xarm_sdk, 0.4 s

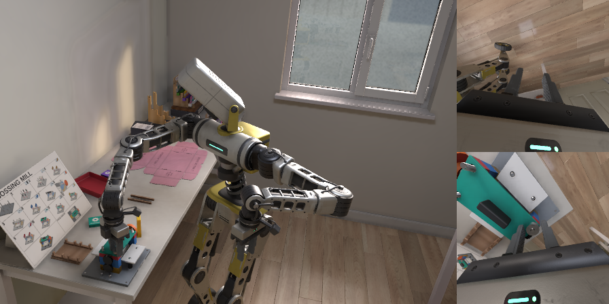R 553 -35 112, 0 0 -100, -2 100 0, 33. L 330 370 229, 0 -2 -100, 100 0 0, 40. Base. Camera 1121 989 1072, -66 -61 -44, -70 72 6
right.set_servo_cartesian([553.4, -35.4, 112.0, 180.0, -0.2, -178.7])
right.set_gripper_position(257)
left.set_servo_cartesian([330.4, 369.9, 228.9, -179.9, 0.9, 90.1])
left.set_gripper_position(312)
base.move(0.0, 0.0, 0.0)

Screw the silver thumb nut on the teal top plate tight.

right.set_servo_cartesian([553.2, -35.5, 111.8, 180.1, -0.2, -178.6])
right.set_gripper_position(102)
left.set_servo_cartesian([330.6, 369.7, 229.0, -179.9, 0.9, 90.1])
